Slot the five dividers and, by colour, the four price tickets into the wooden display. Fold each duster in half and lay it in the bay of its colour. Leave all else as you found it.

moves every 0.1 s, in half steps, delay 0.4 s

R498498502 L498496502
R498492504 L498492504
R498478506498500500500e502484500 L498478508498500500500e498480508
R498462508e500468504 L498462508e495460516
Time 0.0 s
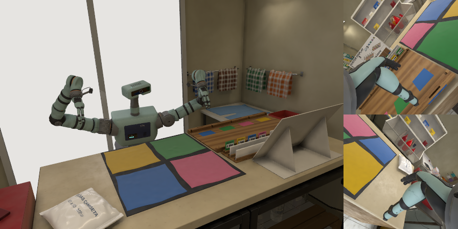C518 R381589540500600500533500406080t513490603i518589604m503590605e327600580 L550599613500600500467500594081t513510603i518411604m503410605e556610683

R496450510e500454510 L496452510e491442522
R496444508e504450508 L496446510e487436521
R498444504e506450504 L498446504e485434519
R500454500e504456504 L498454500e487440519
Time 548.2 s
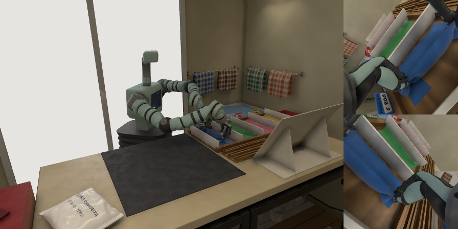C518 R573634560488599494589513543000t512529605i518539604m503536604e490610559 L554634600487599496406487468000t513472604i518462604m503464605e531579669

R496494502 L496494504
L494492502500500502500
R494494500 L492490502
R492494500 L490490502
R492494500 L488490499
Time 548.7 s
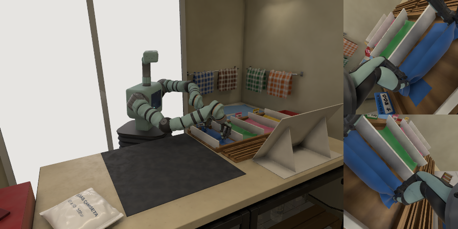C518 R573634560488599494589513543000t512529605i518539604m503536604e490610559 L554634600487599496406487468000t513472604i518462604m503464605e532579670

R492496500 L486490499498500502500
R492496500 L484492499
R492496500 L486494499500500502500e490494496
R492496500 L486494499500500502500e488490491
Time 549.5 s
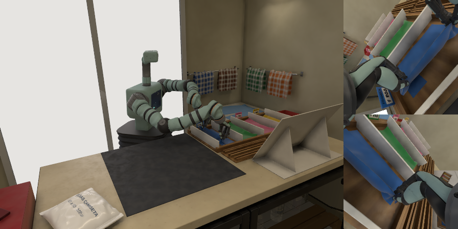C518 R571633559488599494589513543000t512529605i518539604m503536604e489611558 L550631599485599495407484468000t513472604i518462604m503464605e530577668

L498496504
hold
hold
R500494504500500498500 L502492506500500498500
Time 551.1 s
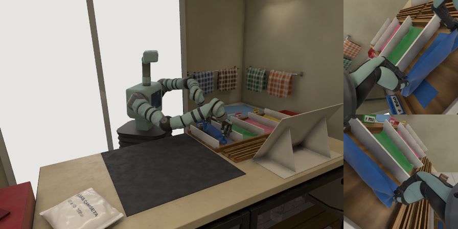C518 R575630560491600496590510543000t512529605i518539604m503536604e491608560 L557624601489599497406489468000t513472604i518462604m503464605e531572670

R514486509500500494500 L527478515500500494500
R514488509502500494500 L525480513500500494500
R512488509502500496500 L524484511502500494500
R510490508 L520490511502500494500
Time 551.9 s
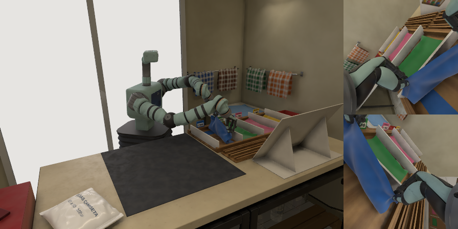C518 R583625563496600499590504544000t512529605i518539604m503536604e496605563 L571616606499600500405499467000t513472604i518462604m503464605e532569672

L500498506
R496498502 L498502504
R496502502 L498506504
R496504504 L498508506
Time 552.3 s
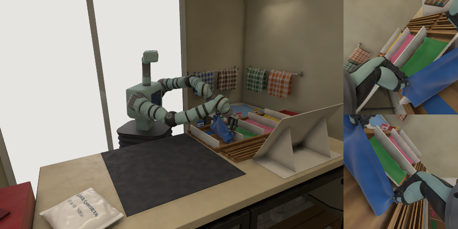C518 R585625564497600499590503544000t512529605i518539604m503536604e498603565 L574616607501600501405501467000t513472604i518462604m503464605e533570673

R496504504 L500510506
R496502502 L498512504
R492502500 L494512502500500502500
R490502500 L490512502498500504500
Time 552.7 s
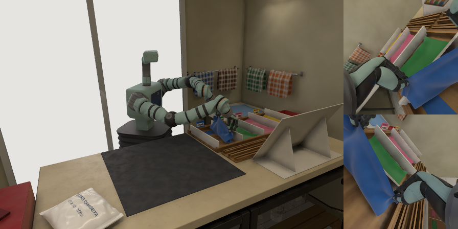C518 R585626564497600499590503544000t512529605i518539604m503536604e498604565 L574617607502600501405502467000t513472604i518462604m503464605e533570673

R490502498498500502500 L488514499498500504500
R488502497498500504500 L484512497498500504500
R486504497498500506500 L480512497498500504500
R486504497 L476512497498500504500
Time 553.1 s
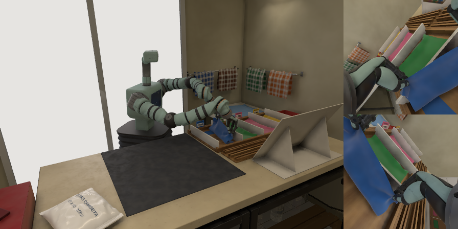C518 R584627564497600499590503544000t512529605i518539604m503536604e497605564 L574621607501600500405501467000t513472604i518462604m503464605e534572673

R488502497498500504500 L474512495500500504500
R486502497 L474510493500500506500
R484504497498500502500 L476510495498500506500
R486504497498500502500 L476512495498500504500
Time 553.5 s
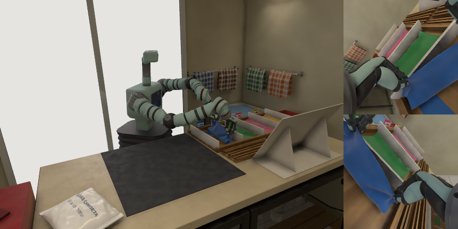C518 R581629562494600497590507543000t512529605i518539604m503536604e496606563 L571624606498600499406498467000t513472604i518462604m503464605e534574673

R486504497500500504500 L476512495498500504500
R486504497500500504500 L476510495498500506500
R488504497 L478508495
R488502497498500502500 L480508495498500504500
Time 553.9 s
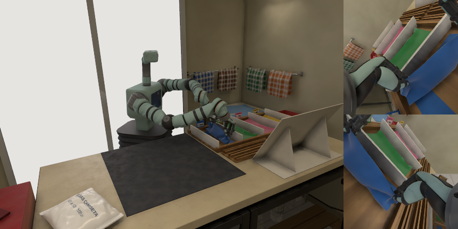C518 R579630561492600496590509543000t512529605i518539604m503536604e494607562 L565627604494600498406494467000t513472604i518462604m503464605e533575671

R488502497 L480506497
R490502498498500502500 L482504497498500504500
R490500500 L484504497
R492500500500500502500 L486504499500500502500
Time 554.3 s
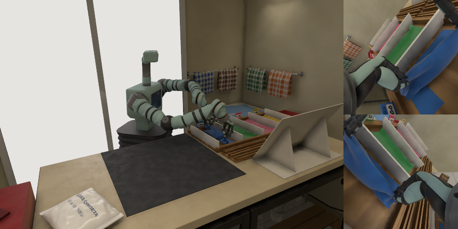C518 R576632560490599495589511543000t512529605i518539604m503536604e493608561 L561630601491600497406491467000t513472604i518462604m503464605e531576670

R494498500 L486504499500500502500
R494498502 L488504499
R492500502 L490502500498500502500
R494498502498500502500
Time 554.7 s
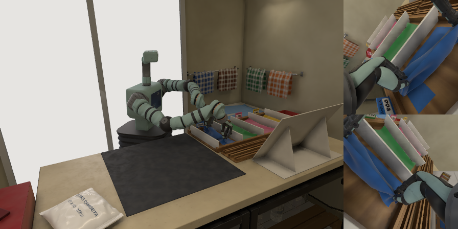C518 R574633559489599494589513543000t512529605i518539604m503536604e491609560 L557632600489599496406488468000t513472604i518462604m503464605e530577669

hold
R498496504500500500500
hold
hold
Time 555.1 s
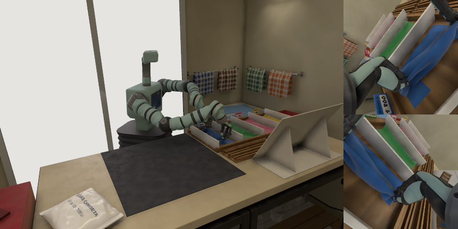C518 R573634558488599494589513543000t512529605i518539604m503536604e491609559 L555633599487599495406486468000t513472604i518462604m503464605e530578668

R500494504 L500490506500502500500
R504492506 L504484506500504498500
R506490508500500498500 L508480508500506498500
R506488510 L510478508502506498500
R506486510500500498500 L512476509502506496500
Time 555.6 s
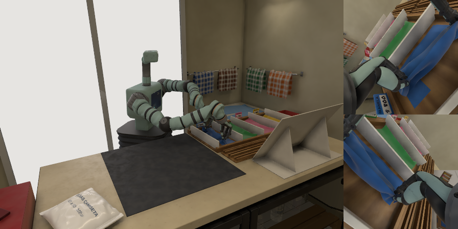C518 R573633558488599494589514543000t512529605i518539604m503536604e491609559 L555633599487599495406486468000t513472604i518462604m503464605e530578668

R506484510502500498500 L512474509500506496500
R508484510502500498500 L514470511500508496500
R510484510500500496500 L516468511500510496500
R509482512500500496500 L518466511500512496500
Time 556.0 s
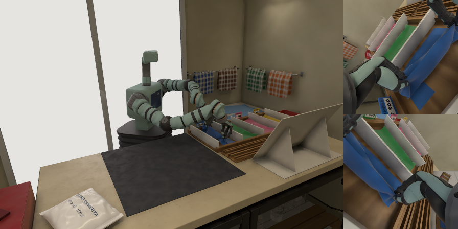C518 R575632559489599494589513543000t512529605i518539604m503536604e492608560 L557630600488599497405488471000t513472604i518462604m503464605e531576669

R511480513502500496500 L517464513500514496500
R511482513502500496500 L517464513500516496500
R511482513502500496500 L517464513500516494500
R513480513500500494500 L516464511500514496500
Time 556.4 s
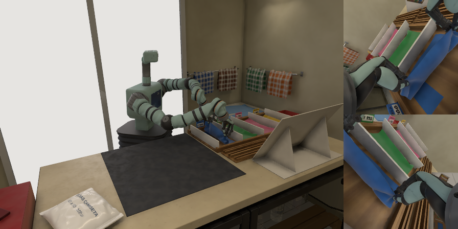C518 R577630561490599495590511543000t512529605i518539604m503536604e493607561 L561624601491600498403491477000t513472604i518462604m503464605e533573672

R511480513500500494500 L518466511500514496500
R510482510 L517468513500514496500
R510482510502500498500 L515468513500514494500
R508482510 L516470511500512496500
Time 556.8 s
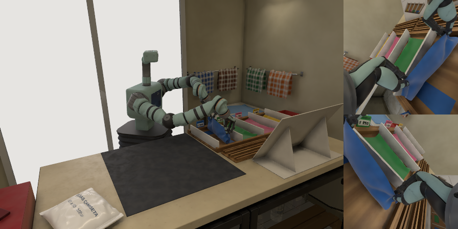C518 R580626563493600497590508543000t512529605i518539604m503536604e496605563 L565617603494600499401494489000t513472604i518462604m503464605e536570676

R506486510500500498500 L514476511500510496500
R506490508 L514484511498508496500
R506492508500500498500 L512492511498506496500
R508494508 L513500513500504496500
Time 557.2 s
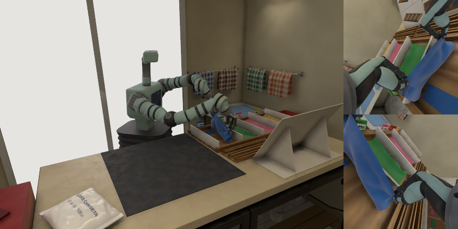C518 R583623565496600498590505544000t512529605i518539604m503536604e498603564 L569610605498600500400498500000t513472604i518462604m503464605e538567680

R506496506 L511502513
R502498504 L506500508
hold
hold
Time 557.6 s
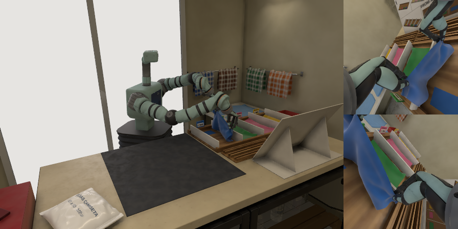C518 R585621566497600499590503544000t512529605i518539604m503536604e499601566 L573607607501600500400501506000t513472604i518462604m503464605e540566683

hold
R498496504
hold
hold
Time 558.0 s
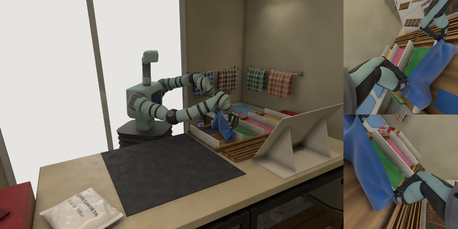C518 R586621567497600499590503544000t512529605i518539604m503536604e500601566 L575608608502600500400502507000t513472604i518462604m503464605e541567684

hold
hold
hold
R498498502 L498502504
R498502500 L496506504
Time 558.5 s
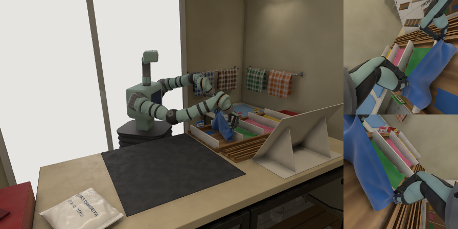C518 R586621567497600499590503543000t512529605i518539604m503536604e500601567 L575608608502600500400502507000t513472604i518462604m503464605e541567684

R498504498 L496508502
R498502498 L496508502
R498502498 L494510502
R496504498 L492510500
R494504496 L490510500500502502500
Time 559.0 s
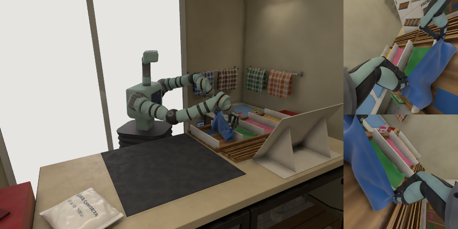C518 R586622566497600499590503543000t512529605i518539604m503536604e500601567 L575609608502600500400502507000t513472604i518462604m503464605e541567684

R494504496 L490510500
R492506496498500502500 L488512499500500502500
R488506495 L488514499500498502500
R486506495498500502500 L486516497500498504500
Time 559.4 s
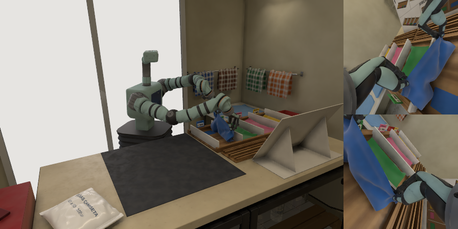C518 R586623565497600499590503543000t512529605i518539604m503536604e500601566 L574612607501600500400501507000t513472604i518462604m503464605e541569684

R486506495 L484516497500496504500
R488506495500500502500 L484516497
R486506495500500502500 L482516497500496502500
R486506495498500502500 L480516497498496502500
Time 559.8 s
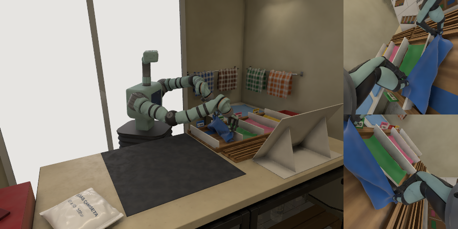C518 R585625564496600498590505543000t512529605i518539604m503536604e499602566 L571616606500600500400500506000t513472604i518462604m503464605e541570683

R486506495498500504500 L478516495500496502500
R486506495 L480516495500496504500
R484508495498500502500 L480516495500494504500
R484508495498500504500 L478516495500494504500
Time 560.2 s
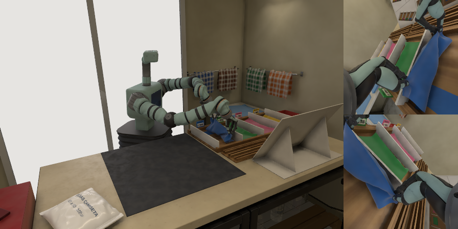C518 R582627562495600497590506543000t512529605i518539604m503536604e497604564 L568621604497600500400497503000t513472604i518462604m503464605e540572680

R486504497 L478514495500496506500
R486504497500498502500 L480514497500496506500
R486506497500498502500 L482512497500496504500
R488504497498500502500 L482512495500496504500
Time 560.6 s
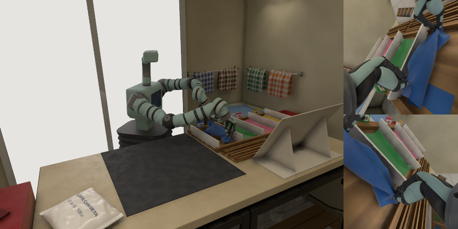C518 R580630560492600496590509543000t512529605i518539604m503536604e495606562 L564625602495600500400495499000t513472604i518462604m503464605e538574678

R488502497498500502500 L482510497498496504500
R488502499 L484510497498496504500
R490502500500500502500 L486510497500496502500
R490502500 L486508499500496502500
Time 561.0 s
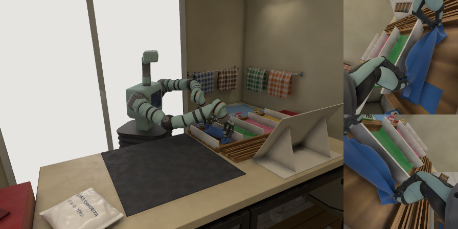C518 R577632559491599495589510544000t512529605i518539604m503536604e493607561 L560629600491600500400491496000t513472604i518462604m503464605e536576675

R490502500498500502500 L488506499500496502500
R492500500 L488506499500498502500
R492500500500500502500 L490504500500498502500
R492500502 L490504502500498502500
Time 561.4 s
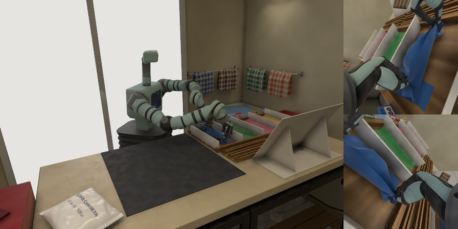C518 R575633558489599495589512543000t512529605i518539604m503536604e492608560 L557632599489599499401489493000t513472604i518462604m503464605e535578673

R492500502 L490504502500498502500
hold
hold
hold
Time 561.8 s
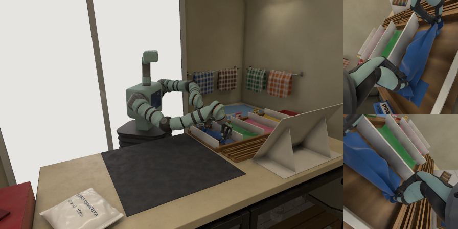C518 R573634557488599494589513543000t512529605i518539604m503536604e491609559 L554633598487599499401487491000t513472604i518462604m503464605e533579671

hold
hold
hold
R502492504 L502492506
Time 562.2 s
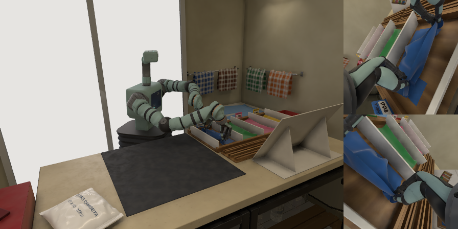C518 R573634557488599494589513543000t512529605i518539604m503536604e490610559 L554634597486599499401486490000t513472604i518462604m503464605e533579671

R506488506500500498500 L506486508500500498500
R508484508 L510482510500500496500
R508482508500500498500 L512480511
R508482510502500496500 L514478511498502496500
R510480510502500496500 L513476513
R512476511502500496500 L513474515500502496500
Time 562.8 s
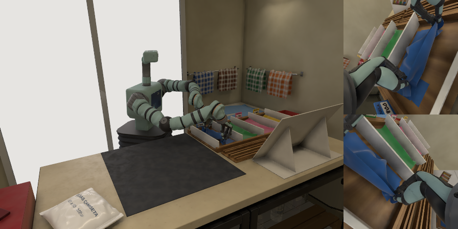C518 R574633558489599494589513543000t512529605i518539604m503536604e491609559 L555633598487599499401487490000t513472604i518462604m503464605e533579671

R513474513500500496500 L515472515
R515470513500500496500 L517470515500500496500
R517468513502500494500 L519468515500502494500
R519466515502500494500 L517468515500502494500
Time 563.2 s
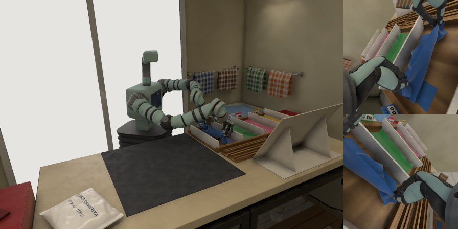C518 R577630559491599496589510543000t512529605i518539604m503536604e493607560 L558628600490599499401490491000t513472604i518462604m503464605e535576673

R517466515502500496500 L517468517500502494500
R515464515502500496500 L517466515
R515462513500500496500 L515466515500502496500
R511462513500500496500 L511466515
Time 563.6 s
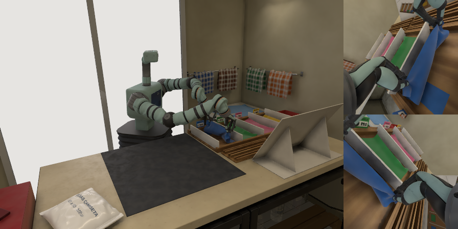C518 R581624561494600497590506544000t512529605i518539604m503536604e496604562 L563622602493600499401493492000t513472604i518462604m503464605e537573676

R507460512 L509466512500502498500
R506462510500500498500 L506468510500502498500
R504468508 L504472510
R504478508 L506480510
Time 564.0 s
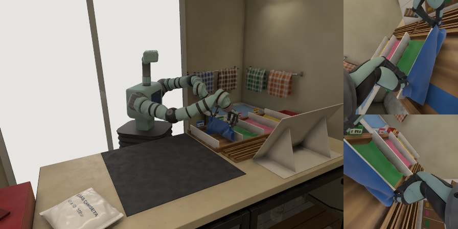C518 R585616564497600499590504544000t512529605i518539604m503536604e500598565 L567615605497600500400497494000t513472604i518462604m503464605e538570679

R506486508500500498500 L510486510500500498500
R508492508502500496500 L512492511500502496500
R508494508502500496500 L510496510500502496500
L504498508500500498500
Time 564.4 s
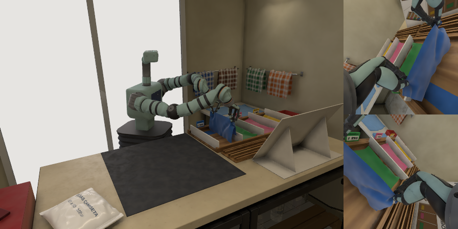C518 R587610566498600499590502544000t512529605i518539604m503536604e502593567 L568610607497600500400497495000t513472604i518462604m503464605e538566681

hold
L498496504
hold
R500500504 L500500504
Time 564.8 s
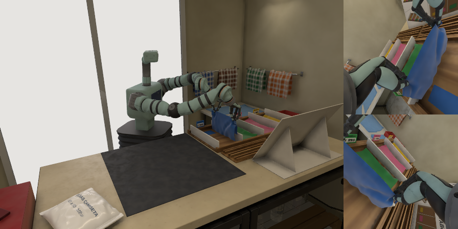C518 R589609567500600500590500544000t512529605i518539604m503536604e503592569 L571609608500600500400500495000t513472604i518462604m503464605e539566682

R504502506 L502504504
R502504506 L500506506
R500506504 L500506506
R496506502 L498506504
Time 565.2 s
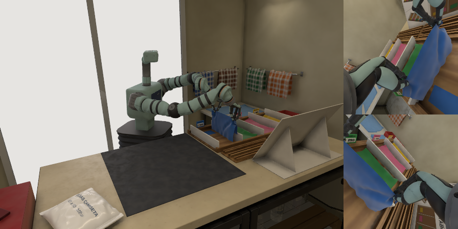C518 R589609567500600500590500544000t512529605i518539604m503536604e503592569 L571609608500600500400500495000t513472604i518462604m503464605e539566682

R494506502 L494506502
R492506500 L492506502
R490506500 L492506502
R488504499 L490504500
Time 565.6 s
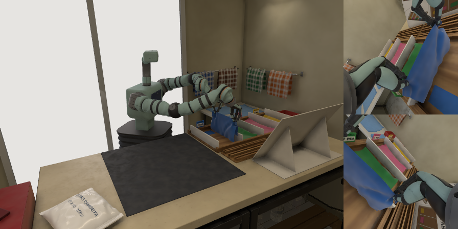C518 R590611567500600500590500544000t512529605i518539604m503536604e504592570 L572611608500600500400500495000t513472604i518462604m503464605e540567682

R484502499 L488504499
R482504497 L488504499
R484504497 L486506499
R486506497 L488508499
